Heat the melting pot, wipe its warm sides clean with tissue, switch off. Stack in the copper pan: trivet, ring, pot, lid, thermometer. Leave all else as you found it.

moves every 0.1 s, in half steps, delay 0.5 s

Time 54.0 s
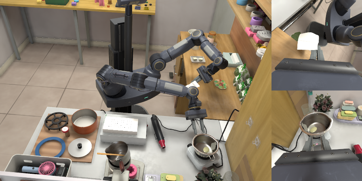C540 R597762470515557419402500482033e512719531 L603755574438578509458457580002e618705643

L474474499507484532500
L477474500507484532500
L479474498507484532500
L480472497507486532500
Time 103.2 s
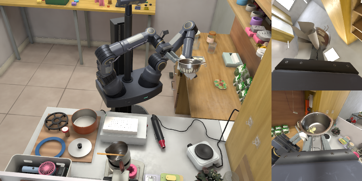C540 R566693546568536436441474423033e463681539 L584698548485439422568437537002e605698661

R479490506508482514500 L493496508496512481500
R481490504508482514500 L493494508494512479500
R482490506507482512500 L493492508493512480500
R484490505507482510500 L495492506494514482500
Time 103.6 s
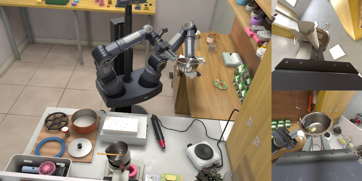C540 R562691547570545444453470417033e458682538 L584698550470441425561428532002e604699664

R482490503509482508500 L494492505494514482500
R484492502509482508500 L494494505494514482500
R485492504509482508500 L494492505494514485500
R485492504510484507500 L494492505492512486500
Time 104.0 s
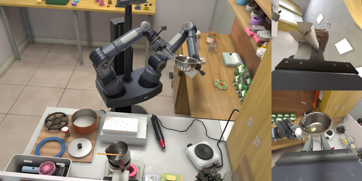C540 R559689547571554454465471411033e456684535 L583697551456444430554421530002e605699664

R487492502511484504500 L491492504493512488500
R488492501511484504500 L492492503493512488500
R488494501509486506500 L492492503493512488500
R491496502508486504500 L492494503494512489500
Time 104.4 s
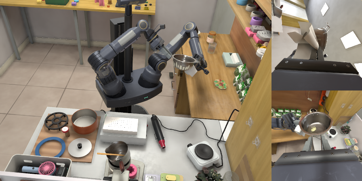C540 R556687547572561466477474406033e454687532 L583696552442448437546416528002e607700662

R491496502508486504500 L492494503496512491500
R491496502508488504500 L491494502494510492500
R491496502508488501500 L491494502494510492500
R491496502508488501500 L492494503494510492500
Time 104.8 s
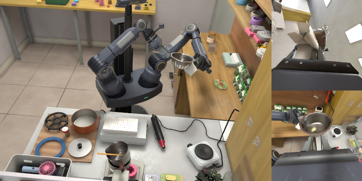C540 R553685547572566478489481403033e454690528 L582695553432450445541413528002e609701659

R493496500510488503500 L492494503492512493500
R493496500510488503500 L491492502492512493500
R491498502508488501500 L491492502492512493500
R491498502508486501500 L490492503492512493500
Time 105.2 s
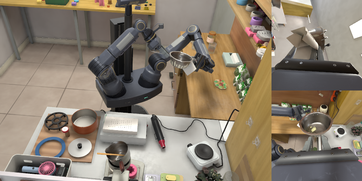C540 R551684547572569488498486401033e455692526 L582695553425453453537412529002e612702656

R491498502510486503500 L490494503491512494500
R492498503511486502500 L490494500491514494500
R493496500510486500500 L488494501491514494500
R493496500510484500500 L488494501489514496500
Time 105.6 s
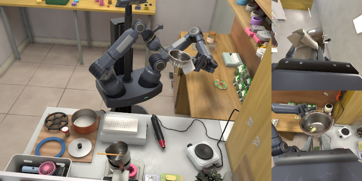C540 R550683547571570499506492400033e456695523 L581694554419456462535411530002e615704652

R492498503510486500500 L488494501489514496500
R495500504508488501500 L490494500492510496500
R497500502506492501500 L490494500493506498500
R498500501503496500500 L493496500497504500500
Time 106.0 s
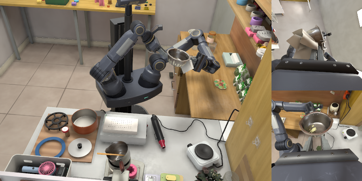C540 R548683547570570511516499401033e457698521 L580693554414457473534412532002e618707647

L494496502
hold
hold
hold
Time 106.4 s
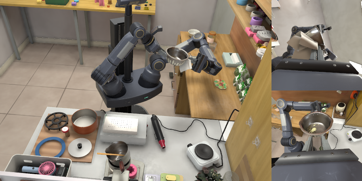C540 R547682546568570522525506403033e459701519 L579692554411458483534413536002e621710641

hold
R498502501502498499500 L493496500497502500500
R497502500503496500500 L493496500494506499500
R496502498506492501500 L490496500492510499500
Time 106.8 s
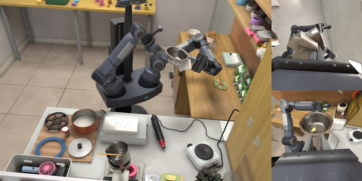C540 R547682547568570523526506404033e459701518 L579692554410458485534413536002e621710640

R494500499507486500500 L487494500489512498500
R493500500512484499500 L484492499487516500500
R492500503512484499500 L483492500486518501500
R494500502513484498500 L481492502486518501500
